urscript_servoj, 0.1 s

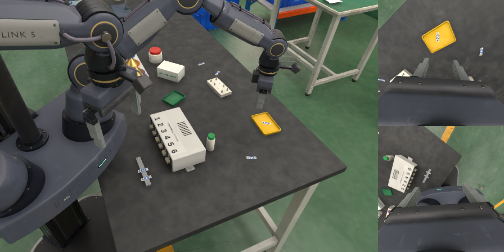R joints -47 22 6 98 -14 77 58, 307 38 351, 0 0 -100, 0 -100 0, 110. L joints 36 44 -3 62 -16 62 -16, 487 560 128, 0 0 -100, 26 -96 0, 60. Torso joints 568. Base. Camera 651 -277 784, -34 63 -70, 87 49 1
servoj([-0.8226, 0.3808, 0.1042, 1.7095, -0.2531, 1.3459, 1.0180]) # right
rq_move(0) # right
servoj([0.6217, 0.7730, -0.0524, 1.0844, -0.2754, 1.0838, -0.2818]) # left
rq_move(116) # left
set_torso([0.568])
set_base([0.000, 0.000, 0.0000])

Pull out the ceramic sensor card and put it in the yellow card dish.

halt
